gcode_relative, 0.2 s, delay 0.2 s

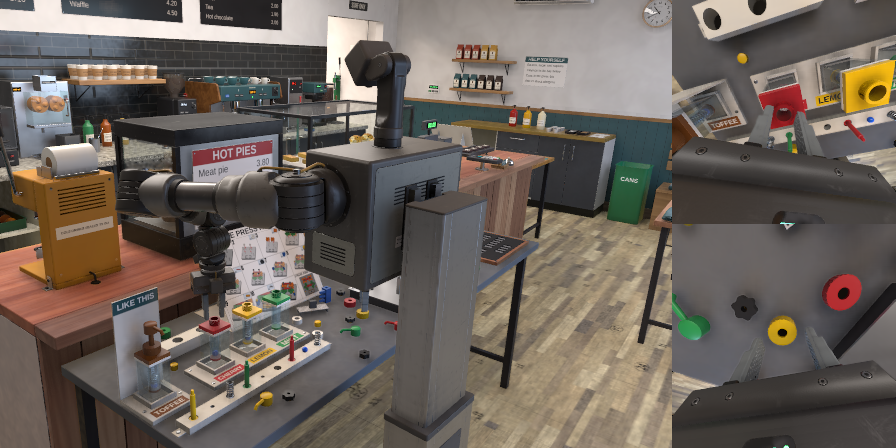R 383 -382 46, 0 0 -100, 70 -71 0, 58. L 468 172 171, 1 0 -100, -41 -91 0, 30. Base. Camera -676 1013 856, 62 -73 -29, -75 -66 3

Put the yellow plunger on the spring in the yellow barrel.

T2 G91 G1 X-2.6 Y3.3 Z12.7 A0.0 B0.0 C0.0 S27.4
